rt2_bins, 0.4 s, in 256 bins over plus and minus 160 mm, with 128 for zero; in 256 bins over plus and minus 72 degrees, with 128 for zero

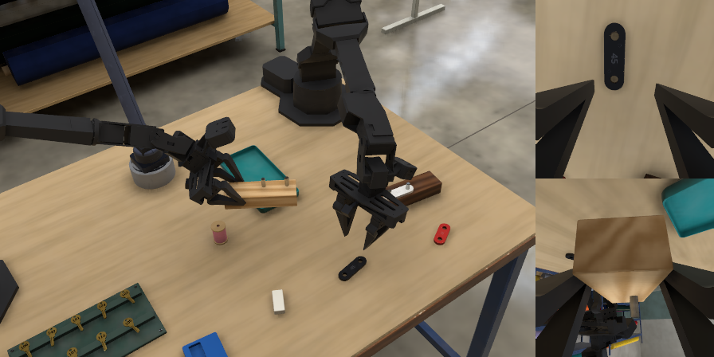R 292 51 914, 44 54 -71, -77 63 0, 45. L 495 164 865, 1 -19 -98, -100 -3 -1, 46. Camera 951 -354 1643, -60 43 -67, 63 77 -7

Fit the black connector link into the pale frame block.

0 128 128 128 128 128 128 122 135 123 112 128 128 127 75
